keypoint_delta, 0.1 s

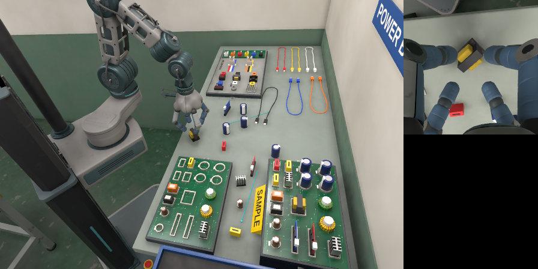R -115 658 774, 0 100 0, 90 0 43, 52, tips 0 -36 157, 36 0 157, 0 35 157, -36 0 158. Base. Camera 1531, -8 68 73, 99 12 0

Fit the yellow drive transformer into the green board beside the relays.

R498522499500500501500500500t500501499i500500499m500500500r500500500 B500500500
